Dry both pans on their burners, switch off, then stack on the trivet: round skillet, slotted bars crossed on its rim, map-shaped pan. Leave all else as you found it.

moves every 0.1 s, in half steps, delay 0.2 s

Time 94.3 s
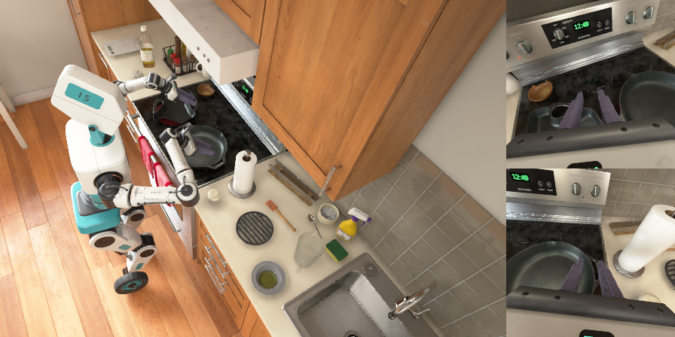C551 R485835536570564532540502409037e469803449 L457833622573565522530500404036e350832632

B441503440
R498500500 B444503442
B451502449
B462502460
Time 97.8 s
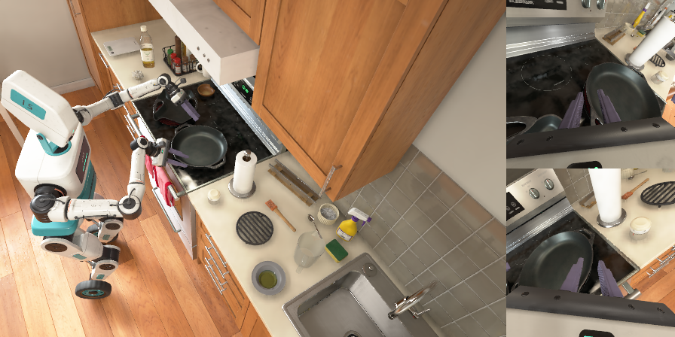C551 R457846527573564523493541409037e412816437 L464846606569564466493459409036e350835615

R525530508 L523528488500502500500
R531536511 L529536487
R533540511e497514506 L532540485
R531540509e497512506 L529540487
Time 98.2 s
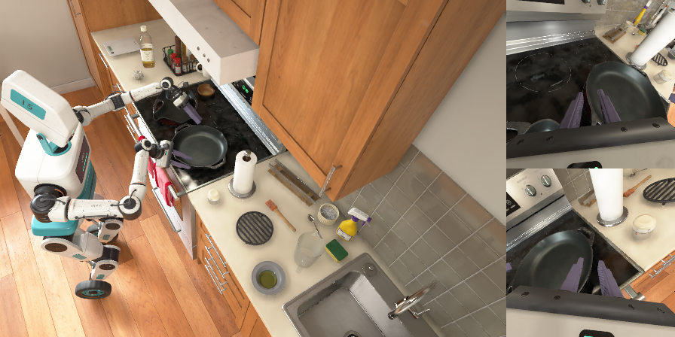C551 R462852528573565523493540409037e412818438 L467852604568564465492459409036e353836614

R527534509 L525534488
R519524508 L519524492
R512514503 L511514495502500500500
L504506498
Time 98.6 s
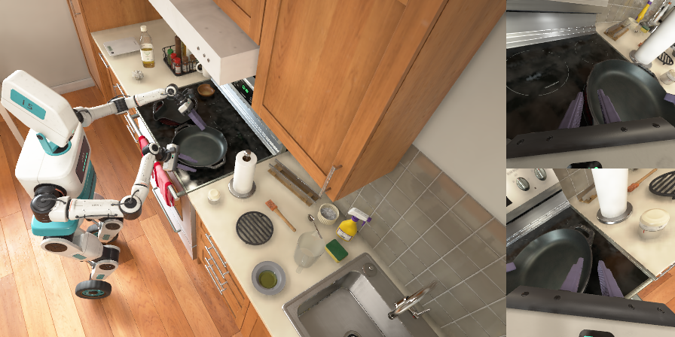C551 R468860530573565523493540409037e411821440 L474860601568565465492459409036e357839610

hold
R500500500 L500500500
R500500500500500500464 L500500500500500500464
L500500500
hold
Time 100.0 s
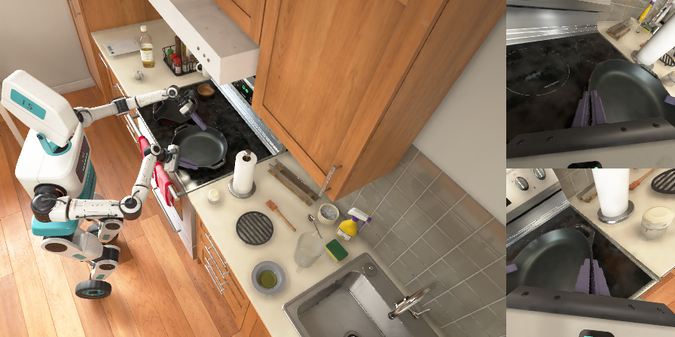C551 R469861531573564524493542409007e411822440 L475861601568565465494458410006e358839609

R492448481498498500500 L488444477504500496500
R487436467498496496500 L479432466
R480432452498494496500 L466428451505498492500
R477438440498494498500 L459438440505494494500
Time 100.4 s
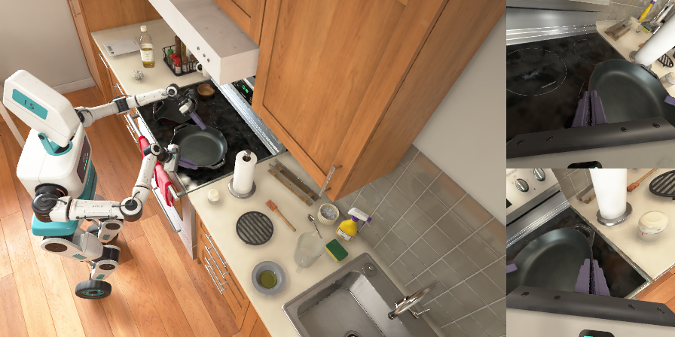C551 R469856528571566525493541409007e411820438 L473857598567566466496458410006e358838610

R476446430498492498500 L454448429503494494500e473506512
R477450426496492498500 L455454425503494494500e479506508
R477450426496492498500 L453454425503494494500
R475450427496492498500e487480426 L453452425504494496500
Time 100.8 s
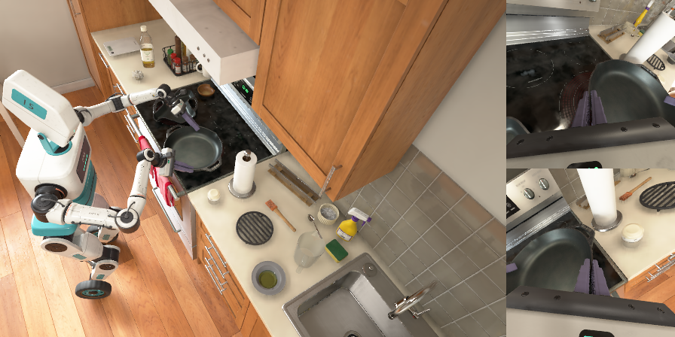C551 R464848514570565530499542409007e412817423 L465848584569566470501458409006e353838613

R475452425496492496500e481478422 L453454423504494496500
R477450426498494496500e477478426 L453454423502494496500
R477450428498494496500e472480429 L453458425502494496500
R476450432496494496500e470474433 L456456430502496496500
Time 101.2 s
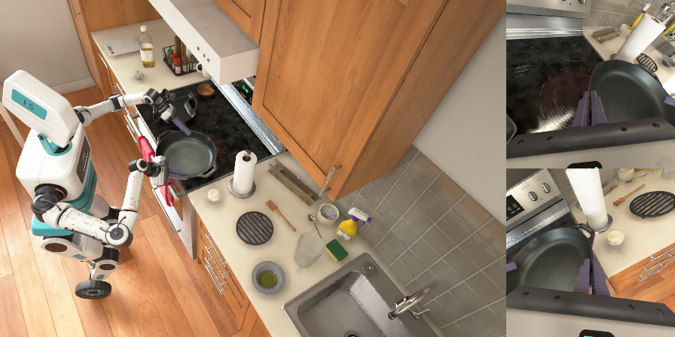C551 R460841498567565535506542409007e409815404 L455841568571566476507459409006e351838614

R479458442496494496500 L461462440502496496500
R484462454496496496500 L468468453504498496500
R489470469496498496500 L477476468502500496500
R494474481 L486482481
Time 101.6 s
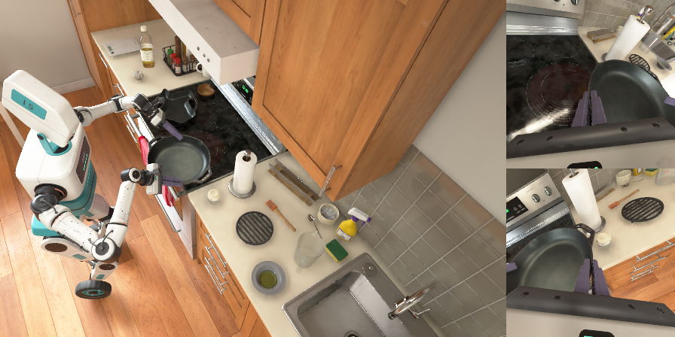C551 R455835484565565539511542410007e402812388 L447834554573566480513459410005e357837611

R497478492 L491484491
L492488495504504496500
hold
L494490497
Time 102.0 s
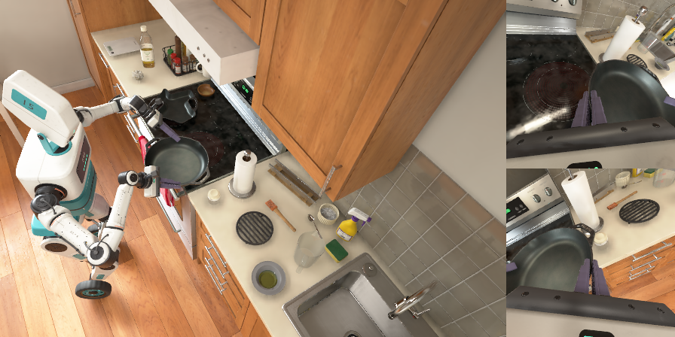C551 R454834481565565539512542410007e399812384 L445833551573566481513458410005e360836610

hold
B497500493
B491500481
B485500468
R494484495 B479501456
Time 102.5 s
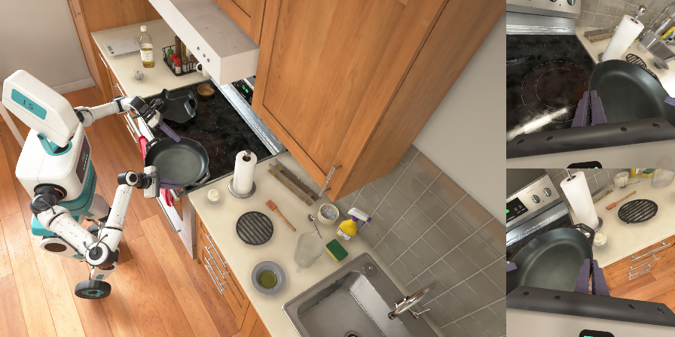C551 R454834479565565538510542410007e398812383 L446833549573565479512459410006e360836609

R494486495 L492490495504504496500 B474501446
L492490495 B469502437
R494486497 B467502431
B465503427
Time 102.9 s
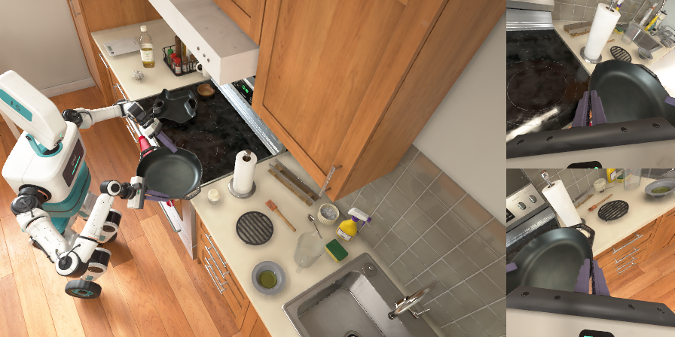C551 R442833459571565528498542409007e375812373 L444833529569565469499458409006e367836602

R496488500 B464503425
B464502426
B467502430
B470502435
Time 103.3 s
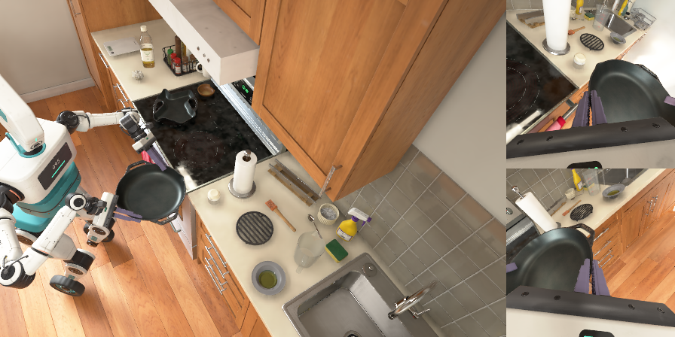C551 R416833431575565512477542412007e334812363 L434833499561565454478458412006e376836588

B473502443
B477501453
R498488504 B483500465
L495492506 B490500477
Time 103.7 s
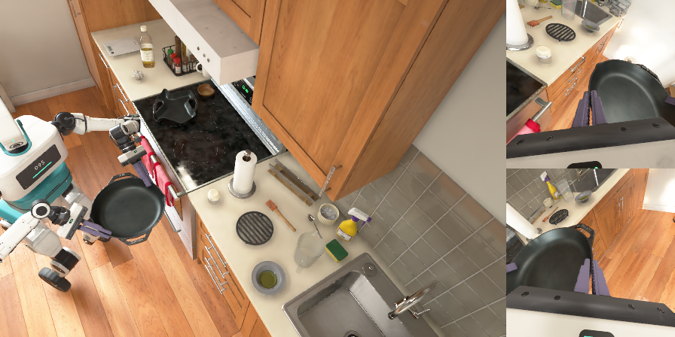C551 R391833413576565497461542418007e295812361 L421833476551565444462458417006e381836574

R502490504 B496500489
L497492506 B506500490
R500490504 L495492506 B520500478
R498492496 L496492498 B534499461
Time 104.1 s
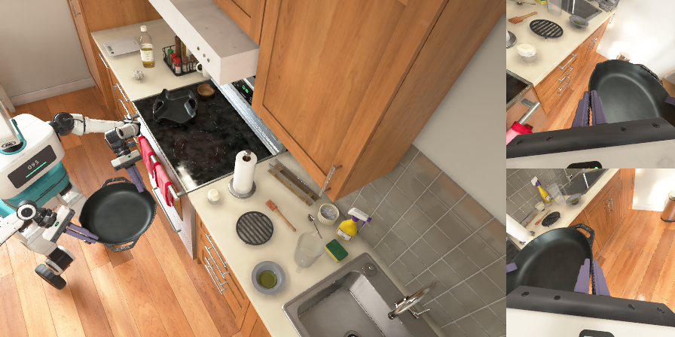C551 R383833408576565493456542420007e280811363 L417833469548565441457458420006e382836568

B546498446
L494494495 B553497437
L494492499502504496500 B556496433
B555496435
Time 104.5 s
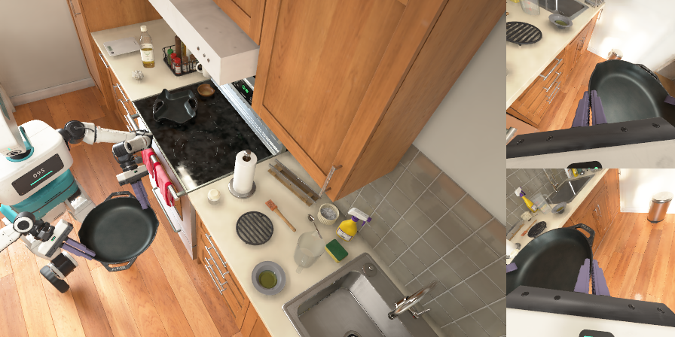C551 R384833386574565483447542427007e278812356 L426833443540565435447458426006e401836549

B549497442
B538498454
B525499470
R495484510 B511500487
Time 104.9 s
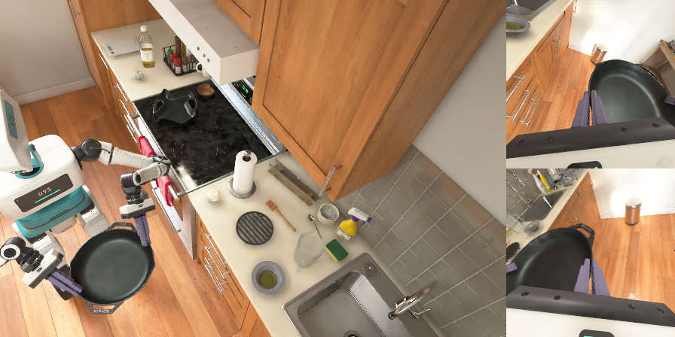C551 R381833353569565470434542438007e270812344 L432833401527565429434458437006e428836510

L495488514 B506500503
R499486510 L495488514 B511500516
B523501528
B534502538
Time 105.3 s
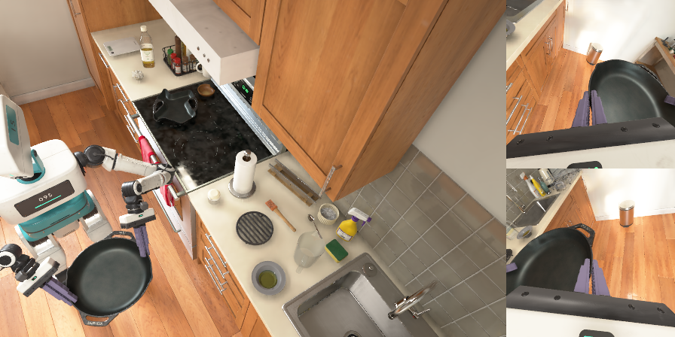C551 R381833348569565468432542440007e269812340 L434832395525565428433458439006e435836498

R504492498 L500494502502502496500 B544502548
R502490502496500500500 L497492506 B551502557
B558503564
R500490504 B562504569
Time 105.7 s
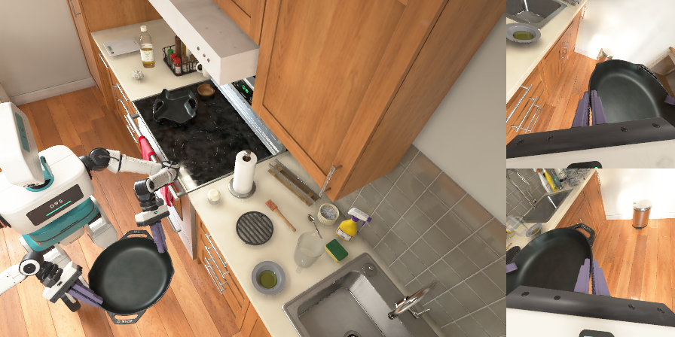C551 R407833347572565477440542432007e292812327 L453832400534565432441459431006e440836502

L497492506 B565505573
B567505576
B567505576
R498488502 L494492503502504496500 B565504574
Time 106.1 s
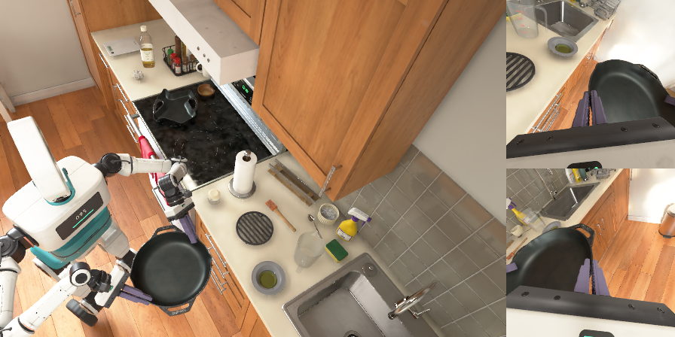C551 R451833352576565493457542420007e341812309 L484833414548565441458459419006e449836511

B562504571
L492490501 B557504565
B551503558
B544502550
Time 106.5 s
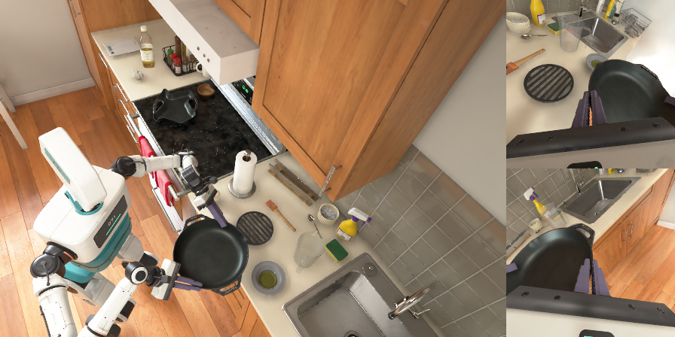C551 R493833368575565510475542413007e397812301 L512833435560565453476458412006e456836522

R492488499 B535501540
R492488497 L490490497 B525501529
B515500518
R490488497
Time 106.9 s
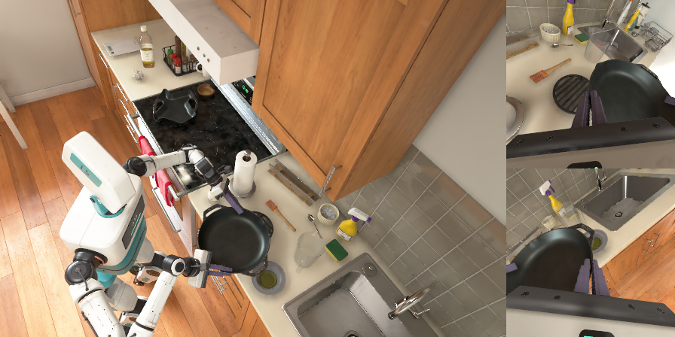C551 R519833382573565520488542410007e436812303 L528833452566565462489458410006e460836531

L490490497504504496500
hold
L492490499
hold
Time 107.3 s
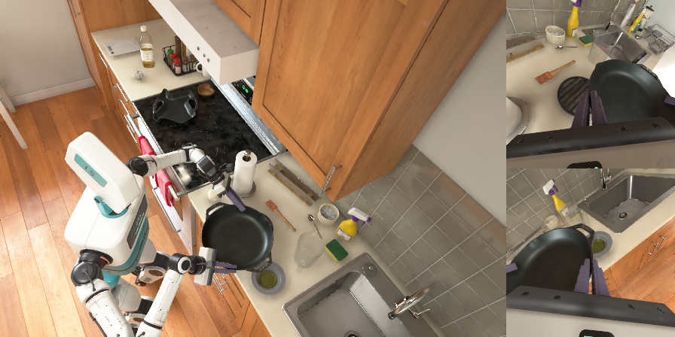C551 R521833384573565522490542410007e443812304 L529833454567565463490458410006e461836532

R496490500
hold
hold
R496492500500500500500 L494490501500502498500
R500492504500498500500 L493492507500498498500
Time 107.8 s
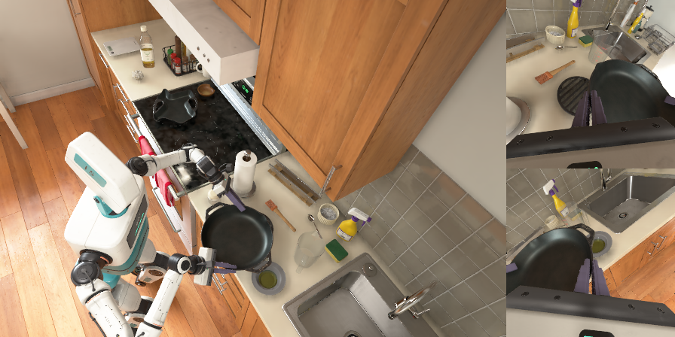C551 R521833384573565522490542410007e443812304 L529833454567565463491458410006e461836532

R507494511498494498500 L493492513502496498500
R522498522498488498500 L494496524502490496500
R537500532498482498500 L493500533502484496500
R550504543498476498500 L494502544502480498500
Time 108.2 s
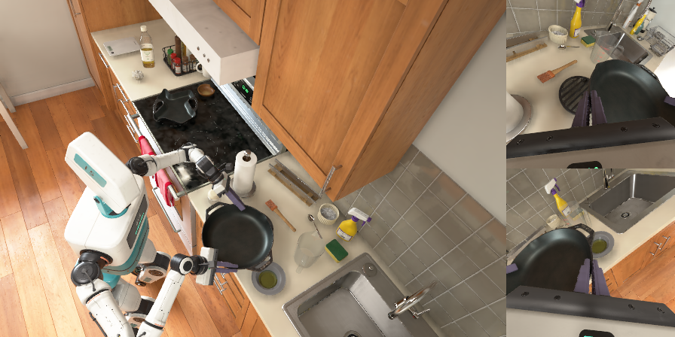C551 R523833386572565525492543410006e443812304 L529833456568565465494458410005e460836533

R559504552498472498500 L495504550502476498500
R565506558498470498500 L495508550502474498500
R565508558498470498500 L496508548502474496500
R565510560498472496500 L496512544502474498500
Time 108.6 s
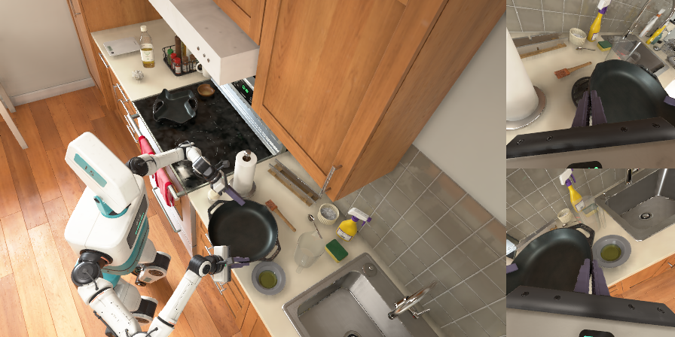C551 R536836395566565538509543410006e449815310 L529836465573565478511458410005e457836536

R563512560498472496500 L498514542502474498500
R561516560498474496500 L498518540502476498500
R557520558498476496500 L499524536502478498500
R548526551498480496500 L497530530504480500500
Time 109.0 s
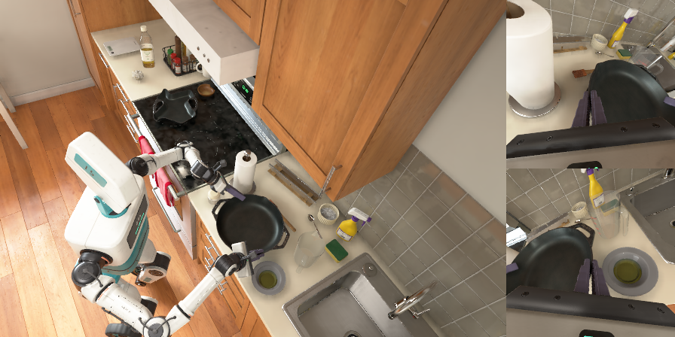C551 R552842408556565552529543415006e459817323 L529841475576565495530457415005e455838537

R540528544498482496500 L496532524504484500500
R527528533498488496500 L494532518502488500500
R516526522498494496500 L495530512502492498500
R505522511498496496500 L493526505
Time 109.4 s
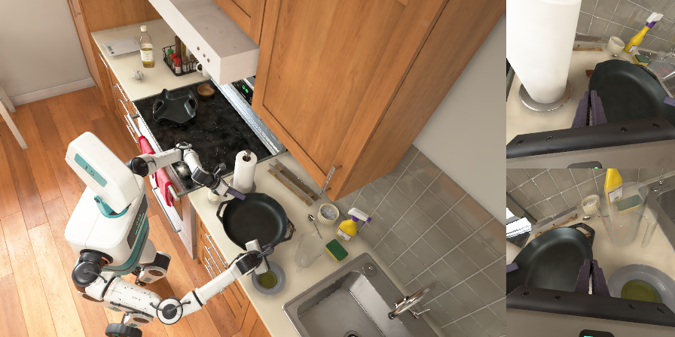C551 R562851419546565560542543420006e466820340 L530850481576565506543458420005e452841538

R500516504 L494518501504500500500
R496508500 L494510501
R494502499 L492504499
R494506499498500496500 L494504499
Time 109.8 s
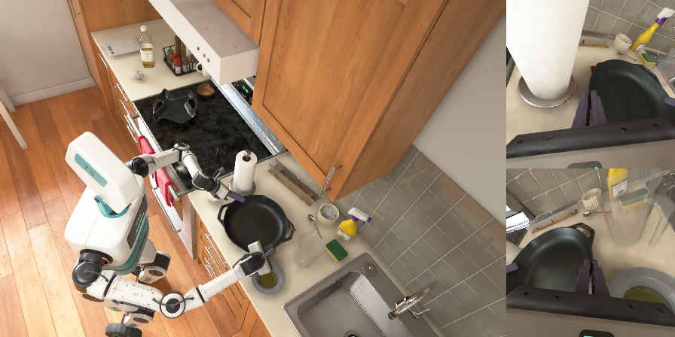C551 R564857421545565561544543421006e467823346 L530857482576565508545457422005e449843539

R494508499 L494504499
hold
hold
R498492498500500500500 L496492500502502498500
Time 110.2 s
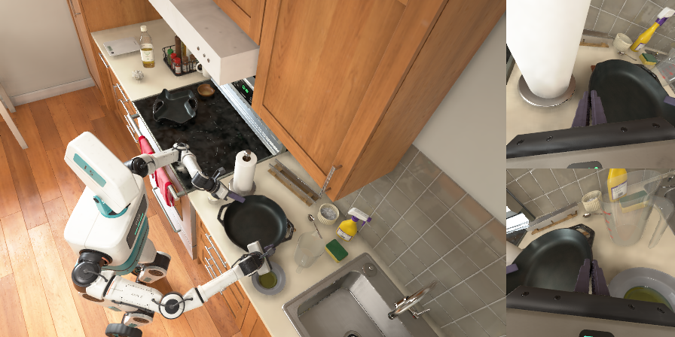C551 R564857421547564561544542421006e467824345 L530858482576564508545457422005e448844539

hold
hold
hold
R496490498 L494490499502502498500
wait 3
R498498500500500500524 L498498500500500500524
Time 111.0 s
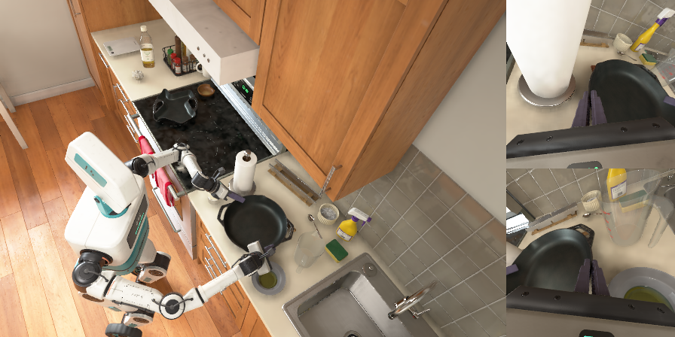C551 R565857421547564561544543421006e467823345 L530858482576564508545456422005e448844539

hold
hold
R496502498
hold
hold
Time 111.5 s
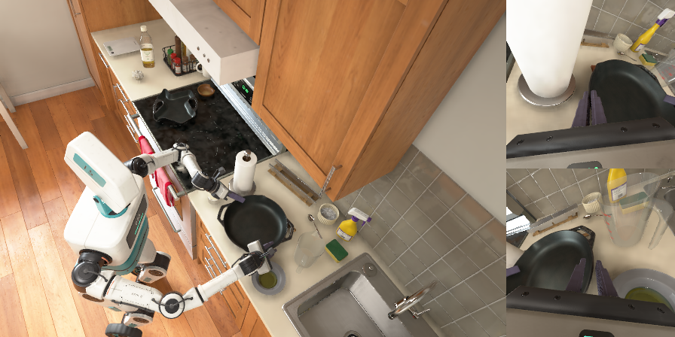C551 R565856421547564561544543421030e467823345 L530857482576564507545455423014e448844539

R498504500 L498502500
R492504495498498500500 L492500499504500500500
R489502489 L484496499504500502500
R484482480 L474478498
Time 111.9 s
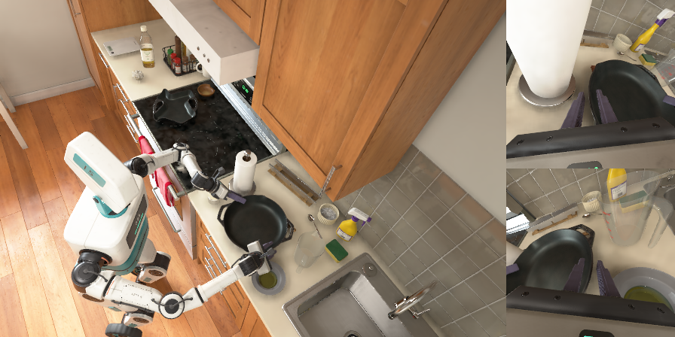C551 R564857421547564561544543421030e467823345 L530857482576564508545456422029e448844539

R477462470 L466460497502500500500e512476505
R467450463498500498500 L470452493504504500500e517460510
R462452458496502498493 L483452490504508500493e520458504
R458458456494504497500 L509458485508512499500e522472496
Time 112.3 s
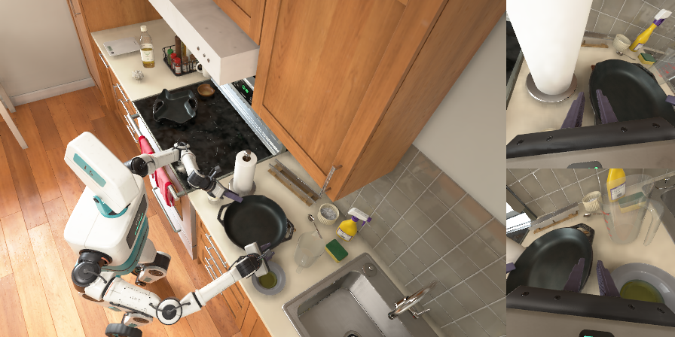C551 R561853417547565560544542421030e465823339 L525853482576564509545458421029e450841539

R452466455490506495500 L536468481512518499500
R448474453489508493500 L548476476516524497500
R444480453487510493500 L548482476516528497500
R442480452487510493500 L534482477518530496500
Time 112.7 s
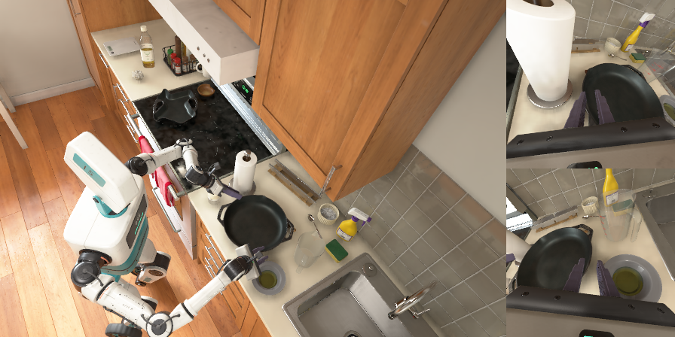C551 R551844407551566556543537417030e460819325 L526844479577564506537463415022e454835539

R444480453487510493500 L518482480518532496500
R444480451485510493500 L504482480518530496500
R442480452485510493500 L494482483518530496500
R442480452485510493500 L483482484518530498500
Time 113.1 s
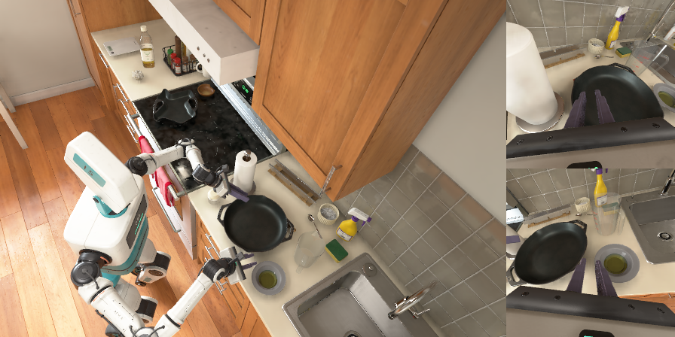C551 R539839397560567545538525411023e451816312 L534840474579562497516475404022e456832538

R442480450485510491500 L477480486518530498500
R444478451485510491500 L473476487516530496500
R444478453487510493500 L473474489516528496500
R450480459488508495500 L477476492516526497500
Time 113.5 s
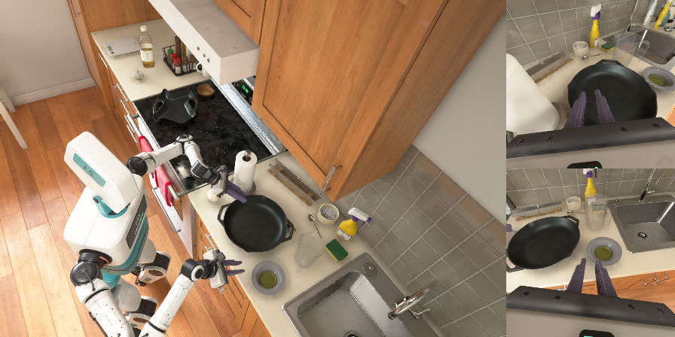C551 R526835386568566532532512406023e443812303 L531836470578561488494489401022e454829541

R459484464488506495500 L481480492514522499500
R472490473490506495500 L486484495510516499500
R483494484 L494490499506510499500
R493496493 L498496500502504500500
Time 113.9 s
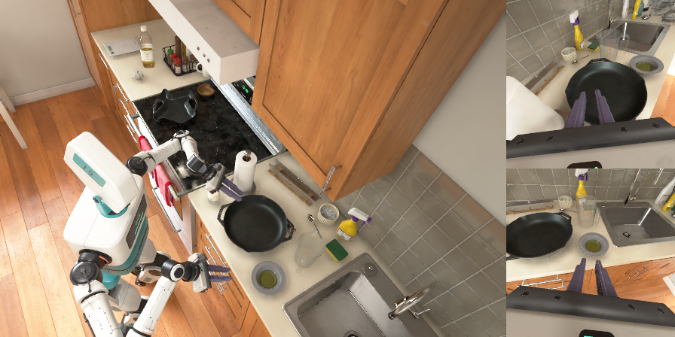C551 R515830377573565522527502404023e435809298 L525831468577561480474501403022e452825544

L500500500
hold
hold
L500498500
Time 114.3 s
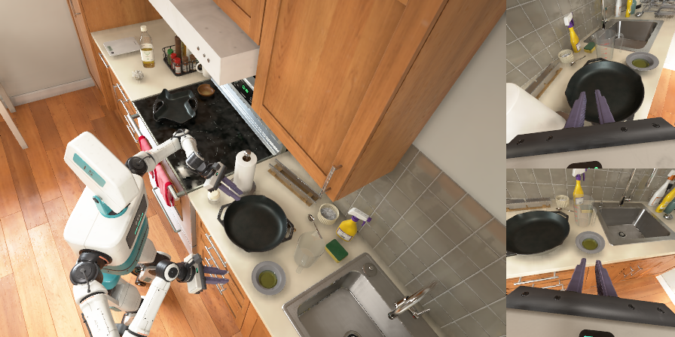C551 R513830375574564519525500403023e433809296 L524829468576561479470504405022e451824545

R500490500e500484500 L500488500e500486502
R500472500e500468500 L500472500e500470502
R500456500e502460502 L500458500e502462498
R500450500e504454502 L500452500e502456498
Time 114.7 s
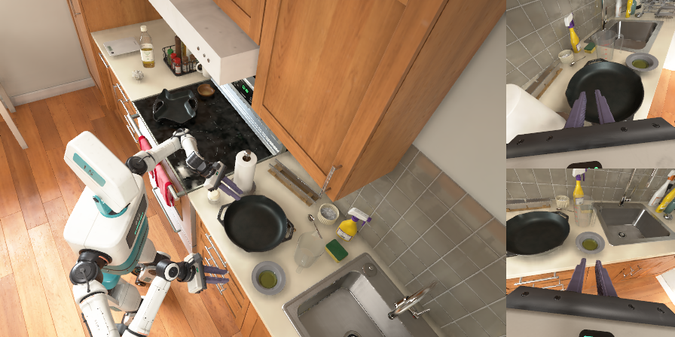C551 R513828375574564519525500403023e433808297 L525827468576561479470504405022e451823545

R500452500e502452502 L500452500e502454498
R500458500e500456500 L500458500e500456500
R498472500e498464500 L500470500e494462503
hold
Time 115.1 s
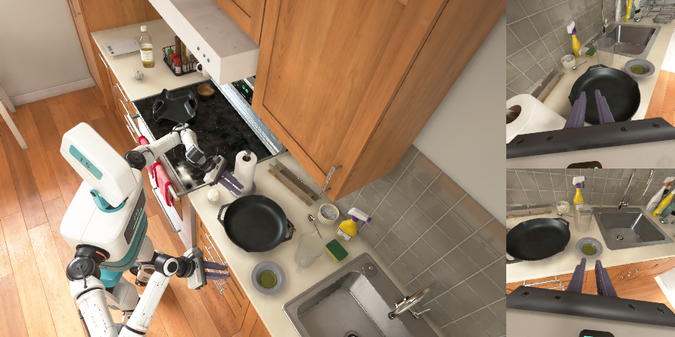C551 R513817375574564519525500403023e433798297 L524817468576561479470504405022e452814544

R500498500
hold
hold
hold
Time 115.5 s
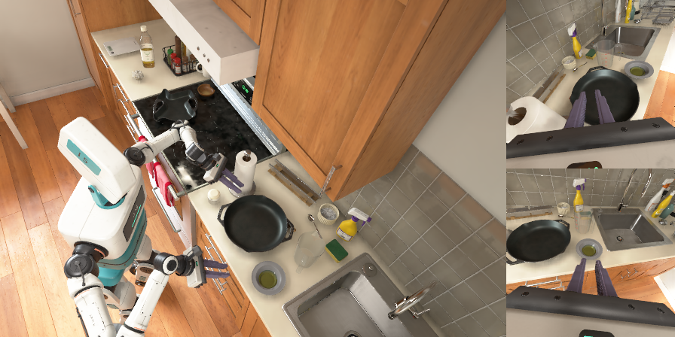C551 R513815375574564519525500403023e433793296 L524815468576561479470504405022e451809545

R500500500
Le493476509
Le486456517
Le484454517
Le485460515
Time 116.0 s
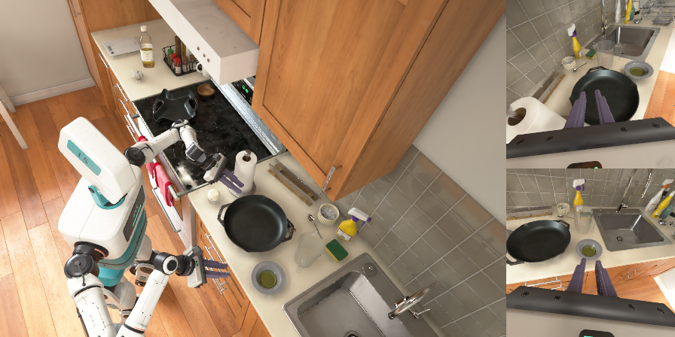C551 R513815375574564519525500403023e433794296 L525815468576561479470504405022e450807546

Le487464511
Le489466509
Re498498500 Le487468507
hold
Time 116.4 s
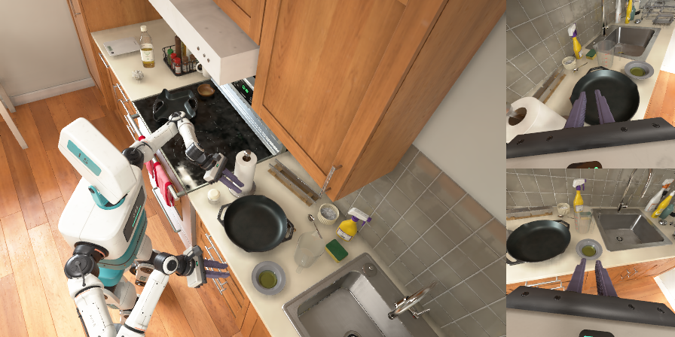C551 R513815375574564519525500403023e433794297 L525815468576561479470504405022e448798549

hold
Re502500500 Le486462505
Le484448504
Le484458504
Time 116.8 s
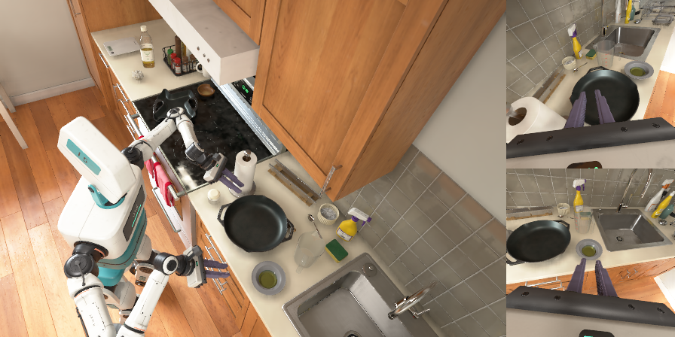C551 R513815375574564519525500403023e433793296 L524815468576561479470504405022e446794549

Le490472501
Le490472501
Le490468499
Le490470499
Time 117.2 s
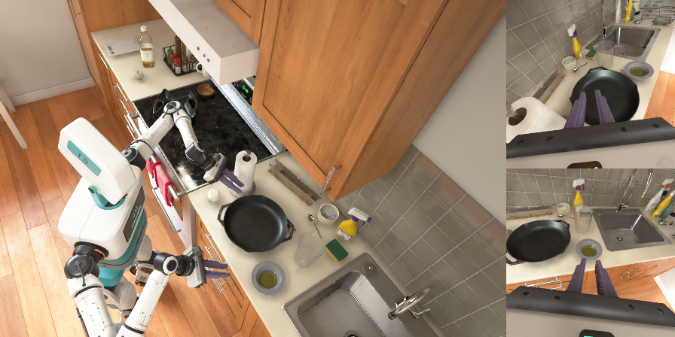C551 R513815375574564519525500403023e433794297 L525815468576561479470504405022e443785550

Le490470499
Le490468497
Le488466497
Le488466495
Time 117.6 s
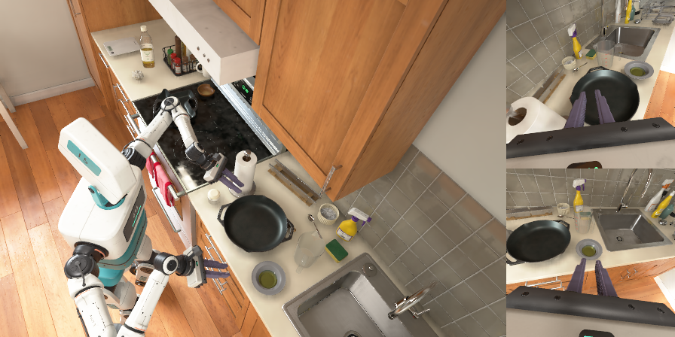C551 R513815375574564519525500403023e433794297 L525815468576561479470504405022e441779550

Le487462493
Le489466493
hold
hold
